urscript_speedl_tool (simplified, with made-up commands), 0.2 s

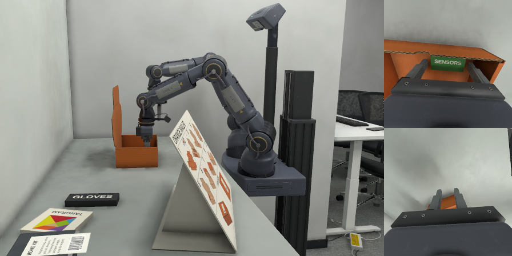R -179 275 1692, 0 100 0, 97 0 -24, 30. L -186 383 1432, 0 100 0, 11 0 -99, 101. Base. Camera 422, 0 19 98, 100 -1 0

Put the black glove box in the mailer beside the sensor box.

right: speedl(in_tool([0.000, 0.000, 0.000, 0.00, 0.00, 0.00]), a=5)
right: rq_move(185)
left: speedl(in_tool([0.003, 0.007, -0.208, 0.00, 0.00, 0.00]), a=5)
left: rq_move(20)
set_base([0.000, 0.000, 0.00])
